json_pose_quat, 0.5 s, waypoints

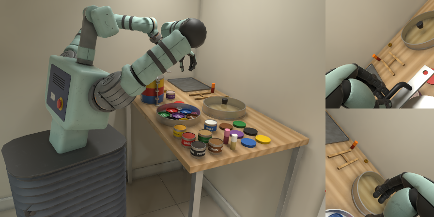R 547 -97 231, 0 0 -100, 98 -21 0, 30, tips 13 18 105, 20 61 106, 6 60 105. L 579 124 229, -8 2 -100, -96 25 8, 4, tips 13 -30 104, 20 -47 105, 6 -47 106. Base. Camera -264 -929 503, 58 72 -38, 79 -62 3
{"right": {"position": [0.547, -0.097, 0.231], "rotation": [0.002, 0.778, 0.629, 0.001], "gripper": 0.030, "thumb": [0.013, 0.018, 0.105], "index": [0.020, 0.061, 0.106], "middle": [0.006, 0.060, 0.105]}, "left": {"position": [0.579, 0.124, 0.229], "rotation": [0.025, 0.612, -0.790, -0.033], "gripper": 0.004, "thumb": [0.013, -0.030, 0.104], "index": [0.020, -0.047, 0.105], "middle": [0.006, -0.047, 0.106]}, "base": [0.000, 0.000, 0.000]}

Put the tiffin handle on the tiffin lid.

{"right": {"position": [0.546, -0.097, 0.231]}, "left": {"position": [0.517, 0.139, 0.231], "rotation": [0.027, 0.606, -0.794, -0.034], "gripper": 0.000, "thumb": [0.014, -0.039, 0.101], "index": [0.019, -0.042, 0.103], "middle": [0.005, -0.042, 0.103]}}
